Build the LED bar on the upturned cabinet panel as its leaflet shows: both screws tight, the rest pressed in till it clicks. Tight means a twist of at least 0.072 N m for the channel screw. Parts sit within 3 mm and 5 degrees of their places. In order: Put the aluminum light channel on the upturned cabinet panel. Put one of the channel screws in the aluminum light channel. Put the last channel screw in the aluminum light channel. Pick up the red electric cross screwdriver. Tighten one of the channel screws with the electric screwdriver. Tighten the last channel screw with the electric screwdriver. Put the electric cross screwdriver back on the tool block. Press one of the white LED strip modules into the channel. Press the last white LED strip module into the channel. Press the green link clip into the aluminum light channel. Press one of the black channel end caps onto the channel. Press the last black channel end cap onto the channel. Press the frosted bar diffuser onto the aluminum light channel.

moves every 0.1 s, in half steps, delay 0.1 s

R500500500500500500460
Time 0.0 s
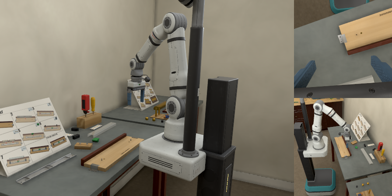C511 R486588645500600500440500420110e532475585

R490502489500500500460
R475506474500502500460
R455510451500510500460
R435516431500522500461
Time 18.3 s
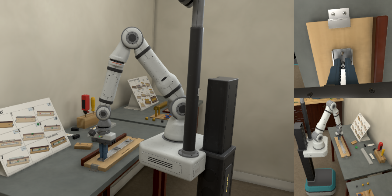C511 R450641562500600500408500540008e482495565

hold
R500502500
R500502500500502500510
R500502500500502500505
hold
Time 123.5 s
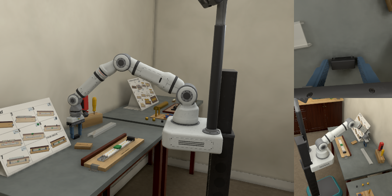C511 R395644644500600501454501411052e467527633

R500500500500500500490
R500500500500500500490
R500500500500500500490
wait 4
R502478499
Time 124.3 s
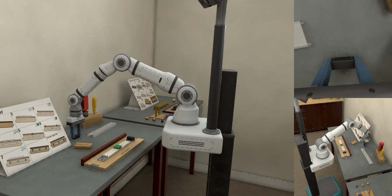C511 R395644644500600501454501411045e466527633

R506454493500504500500
R521438470500518500500
R540438444500532500500
R556448421500546500500
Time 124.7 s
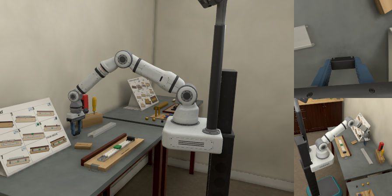C511 R396636642500600500449500414045e469521631

R565462408500554500500
R569474402499558498500
R570482401499558498500
R570488401500558500500
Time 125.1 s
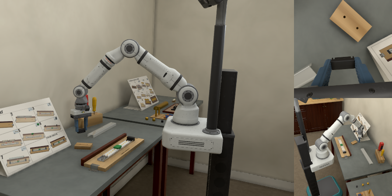C511 R409627623500600501421500439045e478506621

R570492401500558500500
R571496398500558500500
R570500399499558498500
R570502399500558500500
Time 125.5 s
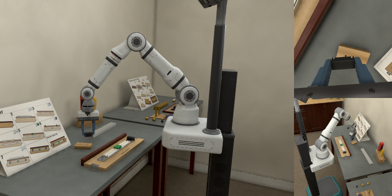C511 R424626601500600501403500477045e486498609

R570506401498558501500
R570510401498558501500
R567514402499556498500
R560518412500542500500
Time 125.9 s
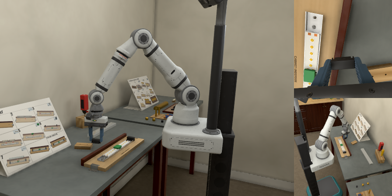C511 R439627580500600500402499519045e492494597

R552522427500524500500
R534524451
R519522474499504498500
R508514489
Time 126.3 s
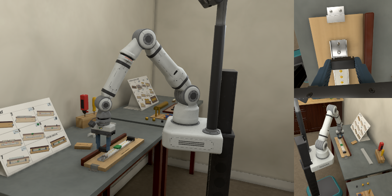C511 R449631564500600501408499539045e495495587

hold
hold
hold
R491506485
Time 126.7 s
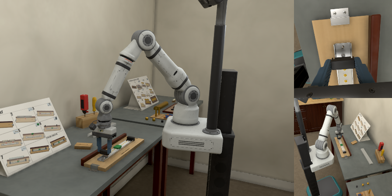C511 R451633562500600500408500540045e495496585

R485512472
R487518473
R492518484
R495512494
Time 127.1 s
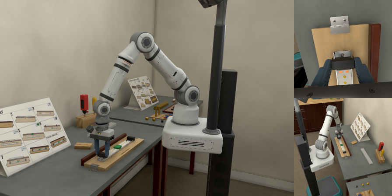C511 R448636558501600501408500540045e493499583

R497506499498500501500
R498502501
R500502500
R502504499
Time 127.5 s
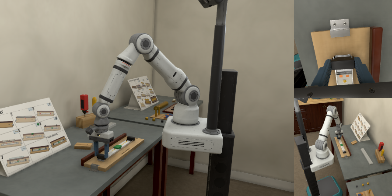C511 R448637557500600500408501540045e492501582

hold
R500506500
R498504501
R498504501
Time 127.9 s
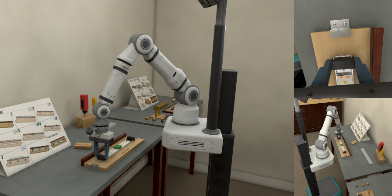C511 R448638557500600500408500540045e492501582

hold
hold
hold
R498508501
R498516501
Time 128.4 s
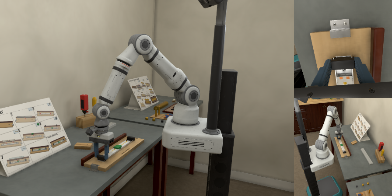C511 R448638557500600500408501540045e491501582

R498520501
R498526501
hold
hold
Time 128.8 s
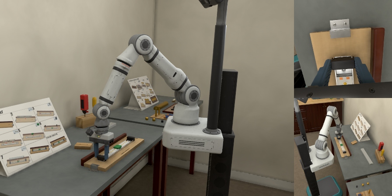C511 R448639557500600499408500540045e491502581

hold
R498510501
R498498501
R498496501
hold
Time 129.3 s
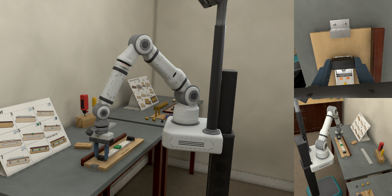C511 R448639557500600499408500540045e491502582

R498494501
hold
hold
R498494501503500501512
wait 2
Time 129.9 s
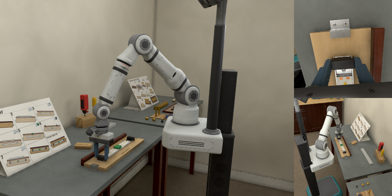C511 R448639557500600500408500540047e492501582

hold
R501488502
R501466502
R496444520500500500507
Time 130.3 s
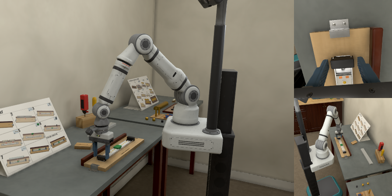C511 R448637557500600500408500540057e492501582

R486432551
R476436584
R469452607
R465468618500498500500
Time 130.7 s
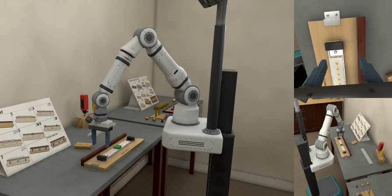C511 R445624567500600500408500540064e497492591

R464478621
R464484621
R465490623
R463494623500498500500
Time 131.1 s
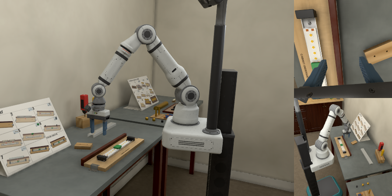C511 R438619593500600500408500539064e496489605

R463498623
R463502623
R463504623
R463508623
